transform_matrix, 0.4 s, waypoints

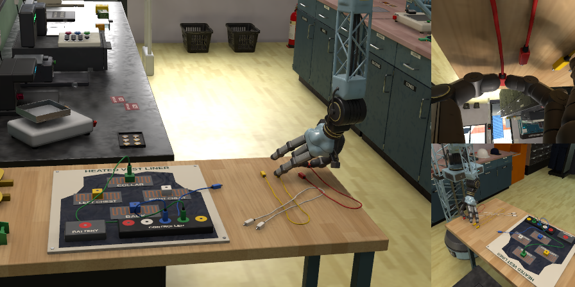R 478 -266 888, 15 -55 -82, 99 9 12, 6, tips 0 -16 157, 30 107 170, 0 12 160, -30 103 173. Base. Camera 1180 1562 1701, -20 -91 -36, -98 20 4
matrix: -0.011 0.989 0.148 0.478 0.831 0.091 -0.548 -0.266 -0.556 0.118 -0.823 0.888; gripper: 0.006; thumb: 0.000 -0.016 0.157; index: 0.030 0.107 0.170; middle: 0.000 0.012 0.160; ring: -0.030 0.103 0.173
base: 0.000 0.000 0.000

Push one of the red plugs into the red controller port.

matrix: -0.014 0.989 0.147 0.478 0.833 0.093 -0.546 -0.266 -0.554 0.115 -0.825 0.897; gripper: 0.000; thumb: 0.000 -0.010 0.154; index: 0.030 0.096 0.176; middle: 0.000 0.002 0.155; ring: -0.030 0.097 0.176
